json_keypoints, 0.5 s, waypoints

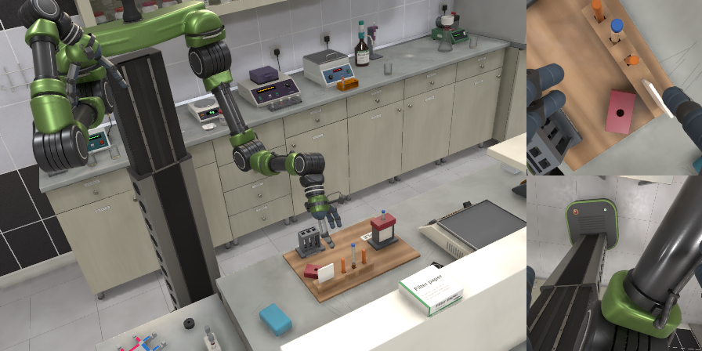R 250 -230 1628, 6 0 -100, 2 -100 0, 126, tips 0 -75 146, 12 74 147, -12 74 147. L 675 220 1097, 25 21 -95, 61 -79 -1, 79, tips 0 48 146, 12 -47 147, -12 -47 147. Base. Camera 1487 -518 1995, -72 46 -51, 59 79 -13
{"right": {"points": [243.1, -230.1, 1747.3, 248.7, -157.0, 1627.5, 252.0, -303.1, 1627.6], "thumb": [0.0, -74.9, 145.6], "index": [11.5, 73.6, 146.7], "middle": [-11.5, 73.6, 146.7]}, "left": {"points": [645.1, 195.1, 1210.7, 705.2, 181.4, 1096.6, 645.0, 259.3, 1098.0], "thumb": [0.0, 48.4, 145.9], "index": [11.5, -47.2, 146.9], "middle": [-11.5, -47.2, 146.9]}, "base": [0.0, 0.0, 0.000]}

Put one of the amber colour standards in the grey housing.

{"right": {"points": [242.9, -229.6, 1747.8, 248.5, -156.5, 1628.0, 251.7, -302.5, 1628.1]}, "left": {"points": [717.7, 195.9, 1173.3, 733.0, 210.7, 1051.7, 684.4, 239.6, 1062.8], "thumb": [0.0, 26.5, 145.9], "index": [11.5, -25.5, 146.9], "middle": [-11.5, -25.4, 146.9]}, "base": [0.1, 0.4, 0.000]}
